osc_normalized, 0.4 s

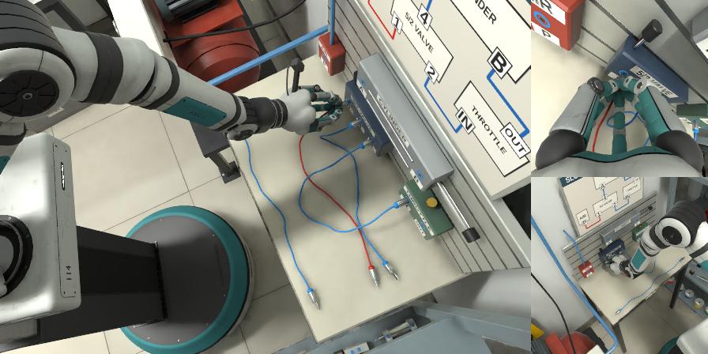R 715 205 98, 81 14 -56, -1 -97 -26, 8, tips 0 -12 147, 12 -4 147, 7 10 147, -7 9 146, -11 -3 147. Camera 594 -171 884, -8 31 -95, 96 -23 -16

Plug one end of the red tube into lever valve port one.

[0.082, 0.017, 0.004, -0.002, 0.004, -0.007, 1.00, 0.000, 0.000, 0.000, 0.000, 0.000, 0.000, 0.000, 0.000, 0.000, 0.001, -0.006, 0.004, 0.000, 0.003, -0.006]
